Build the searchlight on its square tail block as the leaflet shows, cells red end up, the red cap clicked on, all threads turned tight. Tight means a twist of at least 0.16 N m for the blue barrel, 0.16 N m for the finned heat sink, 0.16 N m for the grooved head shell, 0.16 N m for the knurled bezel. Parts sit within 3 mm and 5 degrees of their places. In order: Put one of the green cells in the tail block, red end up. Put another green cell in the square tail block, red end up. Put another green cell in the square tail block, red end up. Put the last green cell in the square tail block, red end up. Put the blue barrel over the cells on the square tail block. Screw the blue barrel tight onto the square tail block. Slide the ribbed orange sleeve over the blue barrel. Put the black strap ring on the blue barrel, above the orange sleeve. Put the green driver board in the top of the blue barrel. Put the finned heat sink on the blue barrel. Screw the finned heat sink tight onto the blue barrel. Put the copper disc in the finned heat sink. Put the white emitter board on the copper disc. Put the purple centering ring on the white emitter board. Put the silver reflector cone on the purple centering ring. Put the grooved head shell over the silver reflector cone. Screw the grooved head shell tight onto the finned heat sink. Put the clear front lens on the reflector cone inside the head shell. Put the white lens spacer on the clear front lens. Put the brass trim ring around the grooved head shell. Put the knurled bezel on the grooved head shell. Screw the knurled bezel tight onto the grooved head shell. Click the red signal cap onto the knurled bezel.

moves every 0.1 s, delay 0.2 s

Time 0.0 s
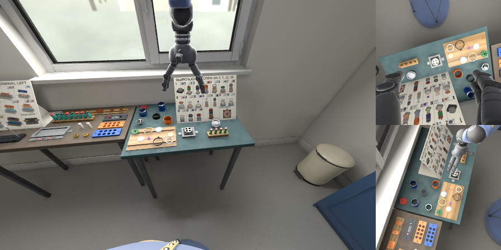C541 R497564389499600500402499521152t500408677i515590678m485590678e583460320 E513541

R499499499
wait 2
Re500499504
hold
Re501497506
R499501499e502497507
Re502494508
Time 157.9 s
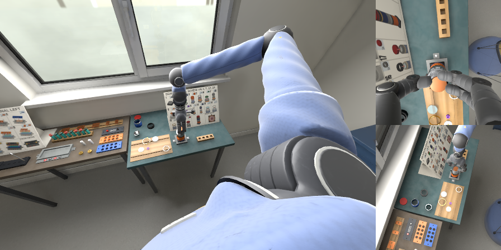C547 R491661392501600498509498400018t500476658i515507659m485526661e590536397 E465546

R500507498t500502499m500496498
R500506498t500501500m500499500
R500501499t500499500i500501500m500501500
Rt500498500i500503500m500502500
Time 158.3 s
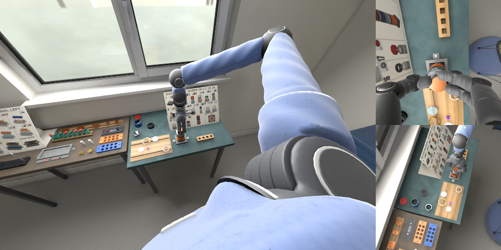C547 R491663392501600498509498400019t500476658i515507659m485526661e590537397 E465546

Rt500496500i500504500m500504500
Rt500495500i500507500m500506500
Rt500491501i500520500m500509502
Rt500495500i500520501m500505499
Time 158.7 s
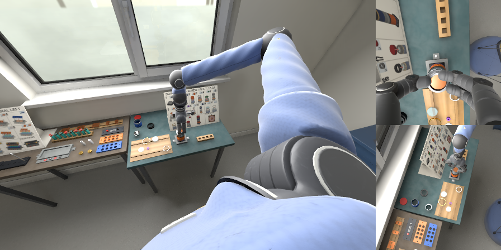C547 R491663392501600498509498400023t500473659i515509659m485528661e590537397 E465546

Rm500500499
Rm500497498
hold
Rt500501500
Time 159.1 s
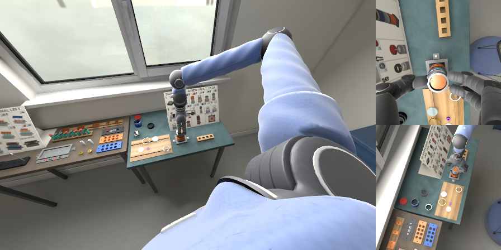C547 R491663392501600498509498400043t500467659i515529660m485534661e590537397 E465546

Rm500499500
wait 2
R495492497500502500500
R488485495500506500500
R472485490500514500500
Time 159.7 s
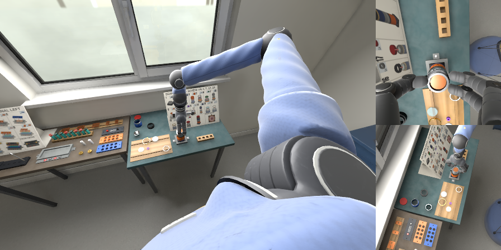C547 R491663391501600498509498400041t500467659i515531660m485531660e590537397 E465546

R457490486500521500500e462496511
R447496484501526500500e450497513
R444499483501528500500e444499511
R444503482500528500500e444505509
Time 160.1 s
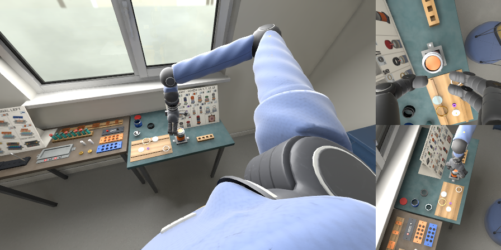C547 R478659388500600498486498401041t500467659i515531660m485531660e580536400 E465546

R444506482500528501500e446510507
R444508482500529501500e445513505
R445511482500528501500e447514503
R446515482500527501500
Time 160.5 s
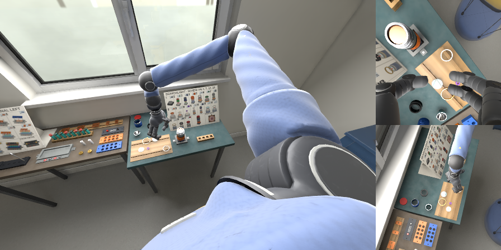C547 R455661381500600499447498415041t500467659i515531660m485531660e555536404 E465546

R447518483501527501500
R450525485501526501500
R455530486500523501500e455527495
R468533490500516501500
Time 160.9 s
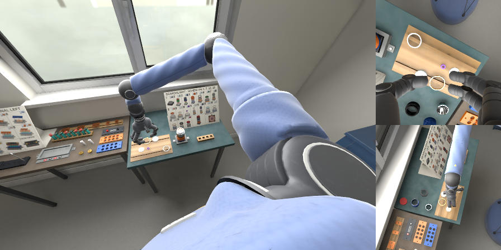C547 R433668374499600499418499443041t500467659i515531660m485531660e532542404 E465546

R481531494501510502500
R493524497
R499514499
R501505499
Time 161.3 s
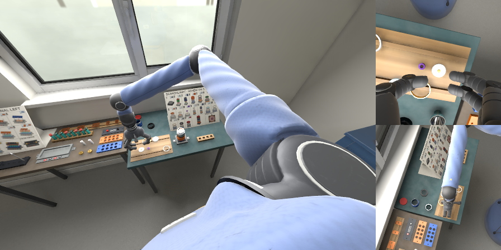C547 R421682371498600499408498461041t500468659i515531660m485531660e517553402 E465546

hold
R500499499500500500500
hold
hold
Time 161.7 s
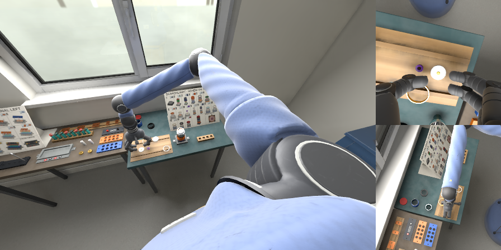C547 R421684371498600499408498461041t500468659i515531660m485531660e516556402 E465546

R500501499500498500500
R500502500500496500500
R500502499500496500500
R499501499
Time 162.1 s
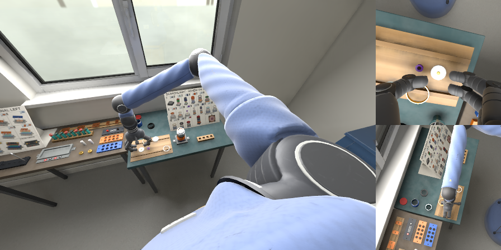C547 R421685371498600499409498460041t500468659i515531660m485531660e516556402 E465546

R500505498
R500508499
R500509499
R499506499
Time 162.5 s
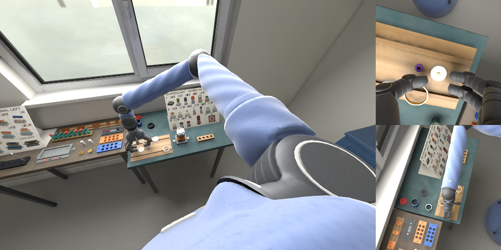C546 R421687371498600499410498457041t500468659i515531660m485531660e516557402 E465546

hold
hold
Rt500504500i500496500m500496500
Rt500505500i500495500m500495500
Ri500495500m500495500
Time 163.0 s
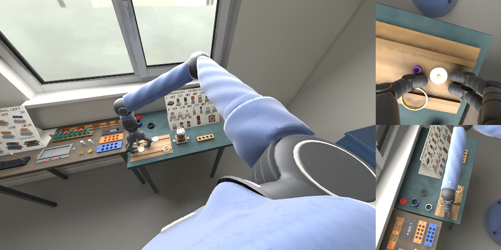C547 R421690371498600499410498457041t500467658i515531660m485531660e515559401 E465546

Rt500503500i500495500m500495500
R500499499t500503500i500495500m500495500
Ri500495500m500495500
Rt500498500i500500499m500495500
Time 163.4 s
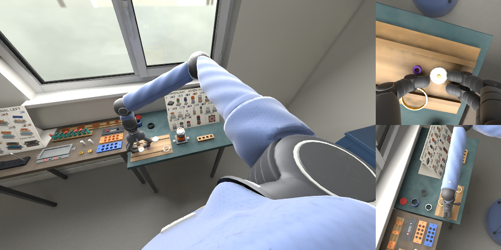C547 R421690371498600499410498457031t500472658i515525660m485526660e515559401 E465546

Ri500500499m500495500
Rm500495500
Rm500495500
Rm500495500
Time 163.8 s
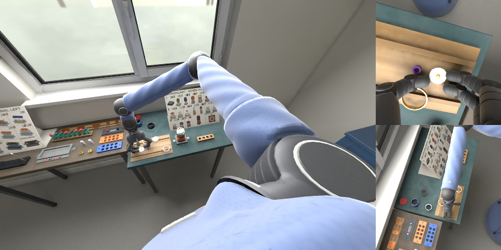C547 R421690371498600499410498457028t500471658i515524660m485520660e515559401 E465546

Rm500495500
Rm500495500
Rm500495500
Rm500495500
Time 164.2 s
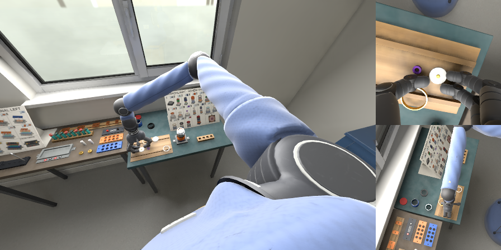C547 R421690371498600499410498457026t500471658i515525660m485514660e515559401 E465546

Rt500504500i500499500m500500499
Rt500506499i500497499m500499499
Rt500506499
Rt500505499i500497499
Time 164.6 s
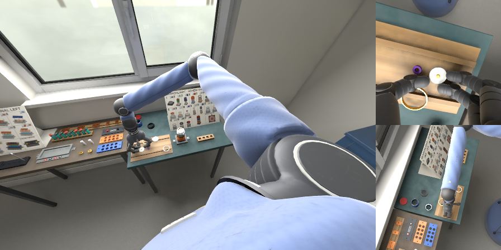C547 R421690371498600499410498457023t500471658i515525660m485509660e515559401 E465546

Ri500496499m500499500
Rm500499500
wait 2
R500495499
R501488499
R505478501e507485502
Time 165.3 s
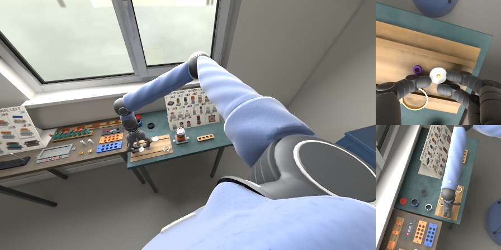C547 R421689371498600499410498457020t500474659i515525660m485508659e515559402 E465546

R511470503
R525464507
R539463511
R550467516e556480506
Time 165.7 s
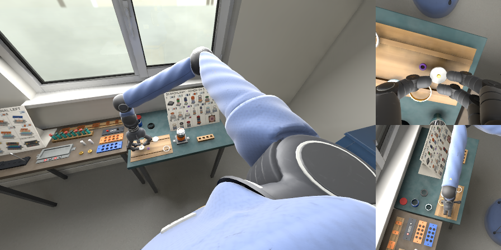C547 R423682372498600499410497457019t500475659i515525661m485508659e519554402 E465546

R554472517e557481503
R556477518e561485501
R557480518e562489498
R558483518e563492495
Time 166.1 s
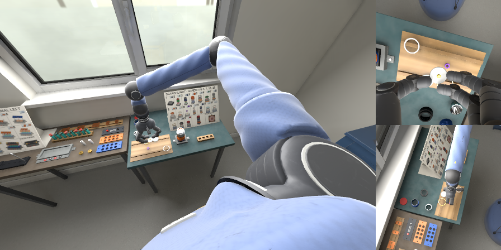C547 R442668378497600499410497457019t500475659i515525661m485508659e541545405 E465546

R558485518e563495492
R558487519e563497489
R558490518e563499487
R550494515e553502487
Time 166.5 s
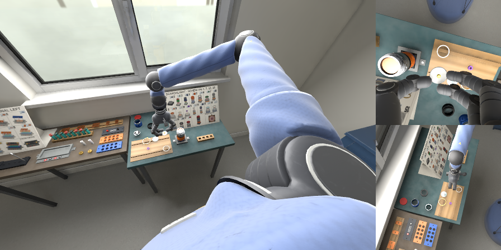C547 R465661386497600499410497457019t500475659i515525661m485508659e567540403 E465546

R539499512e539503488
R521505507
R507505502
R500503499
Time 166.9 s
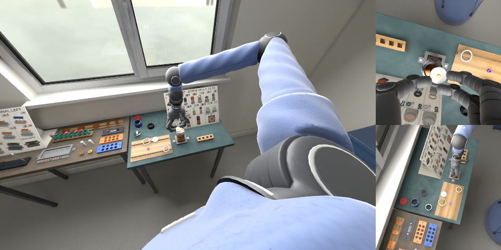C546 R486659393497600499410497457019t500475659i515525661m485508659e589540398 E465546

R499502498
hold
R500499499
hold
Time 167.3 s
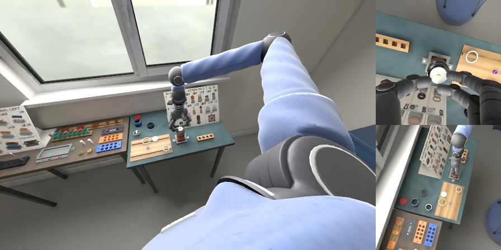C547 R488660393498600499410497457019t500475659i515525661m485508659e591540397 E465546

hold
R499502499e498500501
R499506499t500502499
R500505499t500501500i500498500
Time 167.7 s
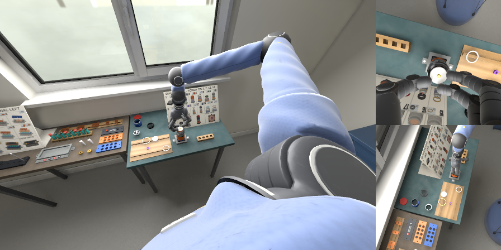C547 R488661393498600499410497457019t500475659i515525661m485508659e591541397 E465546

Rt500499500i500501500m500501500
Rt500498500i500503500m500503500
Rt500496500i500504500m500504500
Rt500493500i500507500m500512501
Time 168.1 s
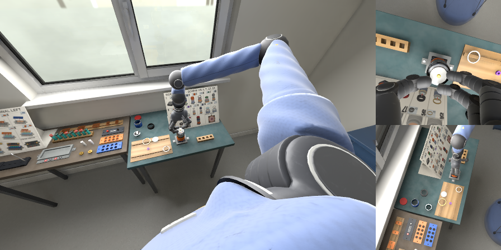C547 R488665393498600499410498457020t500475659i515525661m485508659e590543397 E465546

Rt500492500i500508501m500516501
Rt500496500i500504499m500517500
Ri500499499m500512500
Rm500507500
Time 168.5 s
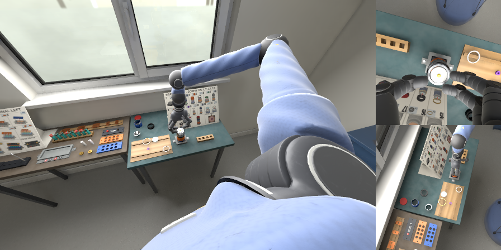C547 R488664393498600499410498457038t500467659i515533661m485522660e590543397 E465546

hold
hold
R498490498
R495482497t500506500i500496500m500496500
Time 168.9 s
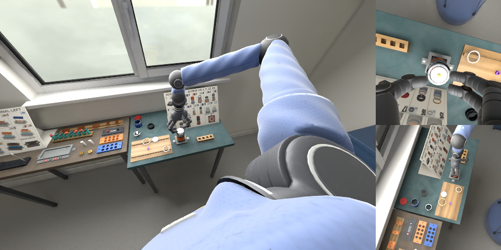C547 R488664393498600499410497457042t500467659i515532660m485531660e590543397 E465546

R482483492500498500500t500513500i500488500m500488500
R468491486500497500500t500502499i500499499m500499500e469494509
R453499481500496499500t500500499i500498500m500498500e450495513
R446505479500496499500t500501500i500495500m500495500e441499513
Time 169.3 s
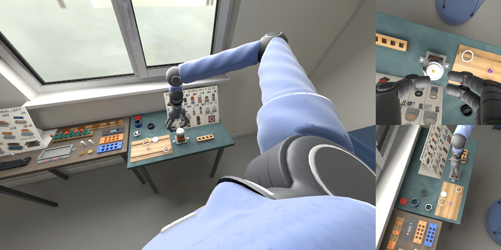C547 R483659392497600499410497456027t500475659i515525660m485524660e588541398 E465546

R445511478500495500500t500502500i500495500m500495500e441507511
R445513478500495501500t500504500i500495500m500495500e441509508
R446517478500495501500t500504500i500497500e442513506
R447521478501495501500e441516503
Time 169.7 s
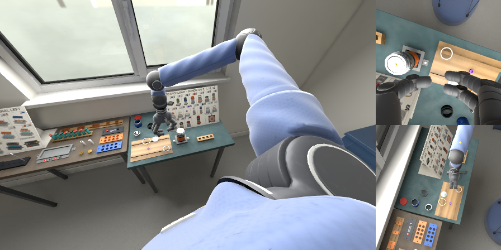C547 R462662384499600499413498450024t500475658i515522660m485521660e565539403 E465546

R450524480501496501500t500499500i500499500e446518501
R454529482500496501500t500501499i500498499m500498499e449523498
R465531486500497501500t500500499i500499500m500499500e460523497
R478530490500498501500t500502499i500498499m500498499
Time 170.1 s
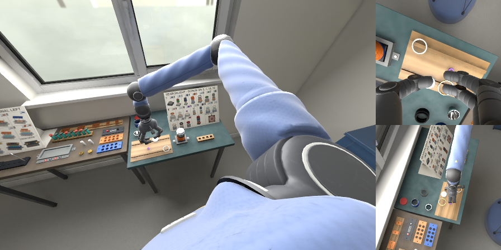C547 R440672376499600499417498445020t500477658i515519660m485519660e539544405 E465546

R490522495501499501500t500502501i500501501m500501501
R497514497i500501500
R500505499
hold
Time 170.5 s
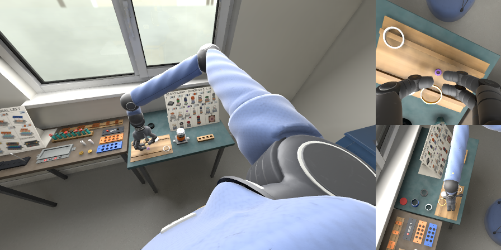C547 R432683372499600499418498442017t500479658i515518660m485518660e526552403 E465546

hold
hold
R500505500
R500511500
R500512499
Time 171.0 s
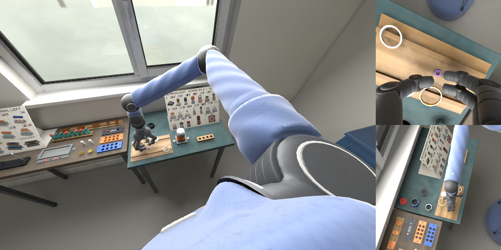C547 R432684372498600499418498442017t500480659i515519660m485519660e526554404 E465546

R499509499
hold
R500501498
hold
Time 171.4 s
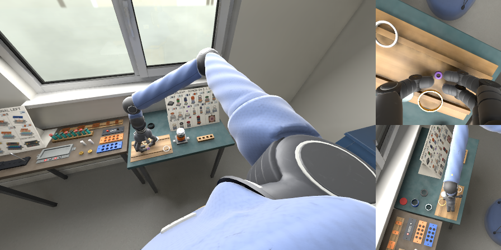C547 R432689373498600499418498442017t500480659i515519660m485519660e525557403 E465546

Rt500505500i500495501m500495500
hold
Rt500505500i500495500m500494500
Rt500499500i500499500m500494500
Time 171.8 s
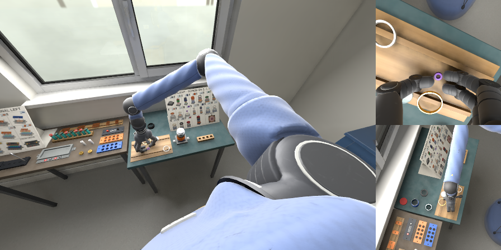C547 R432689372498600499418498442015t500481659i515518660m485518661e525557403 E465546

Ri500499499m500494499
R500499499m500494499
Rt500502499i500498499m500500499
Rt500503499i500497499m500500499
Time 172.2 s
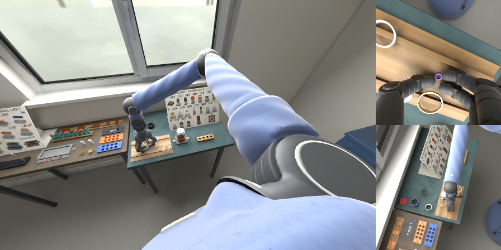C547 R432689372498600499418498442008t500483659i515515661m485511660e525557403 E465546

hold
hold
R500493499t500503498i500496498
R501487499
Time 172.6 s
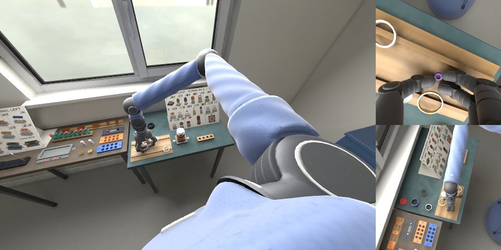C547 R432689372498600499418498442006t500483659i515515660m485509659e525557403 E465546

R505476501e509484502
R512467503
R526460509
R540460513
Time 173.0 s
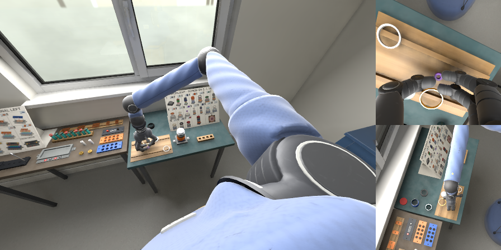C547 R433685373498600499418498442006t500483659i515515661m485509659e527554404 E465546

R549463517e557477501
R554469519e561480498
R557474520e564486495
R558478520e568490493
